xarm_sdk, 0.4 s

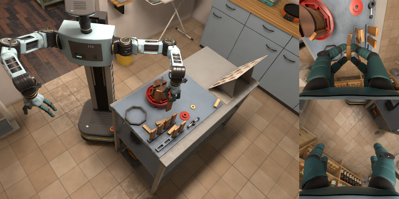R 554 -133 341, 0 0 -100, 0 100 0, 112, tips 19 -66 131, 19 66 131, -19 66 131, -19 -66 131. L 334 550 275, 1 2 -100, 80 60 2, 6, tips 19 10 131, 19 -12 132, -19 -11 131, -19 11 130. Base. Camera 1123 371 1285, -60 4 -80, -6 99 9
right.set_servo_cartesian([553.8, -133.0, 341.3, -180.0, -0.2, 179.9])
right.set_gripper_position(850)
right.move_thumb(18.6, -65.8, 131.2)
right.move_index(18.6, 65.7, 131.2)
right.move_middle(-18.6, 65.7, 131.2)
right.move_ring(-18.6, -65.7, 131.2)
left.set_servo_cartesian([333.9, 550.5, 275.1, 178.9, -0.3, 126.6])
left.set_gripper_position(45)
left.move_thumb(19.0, 9.8, 131.1)
left.move_index(18.6, -12.3, 131.6)
left.move_middle(-18.6, -11.2, 130.7)
left.move_ring(-18.6, 11.2, 130.3)
base.move(0.0, 0.0, 0.0)

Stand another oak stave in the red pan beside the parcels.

right.set_servo_cartesian([553.6, -133.1, 341.5, -179.9, -0.1, 179.9])
left.set_servo_cartesian([215.3, 538.0, 232.9, 180.0, 0.2, 123.8])
left.set_gripper_position(0)
left.move_thumb(18.9, -6.4, 123.1)
left.move_index(18.6, 12.6, 119.3)
left.move_middle(-18.6, 10.9, 119.2)
left.move_ring(-18.6, -8.7, 120.4)
base.move(-0.1, 0.0, 0.0)
